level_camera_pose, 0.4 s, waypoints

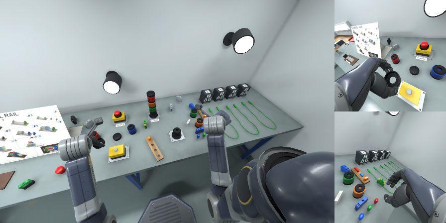R 271 505 394, 7 94 34, 78 -26 57, 28, tips 15 26 124, 24 68 125, 7 69 125, -10 40 66, -21 39 59. L -356 527 274, 13 96 26, 90 0 -45, 48, tips 14 -14 124, 24 -77 125, 6 -78 125, -10 -43 56, -22 -41 51. Base. Camera 1517, 0 73 68, 100 0 0
R568626349507594534578474557028t500500500i500500500m500500500r500500500l500500500 L411632318513596526590500455048t500500500i500500500m500500500r500500500l500500500 B500500500

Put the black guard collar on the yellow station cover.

R568626349507594534578474557027i500500499 L422649322512596527590500457034t501485498i499508499m500507499r500501501
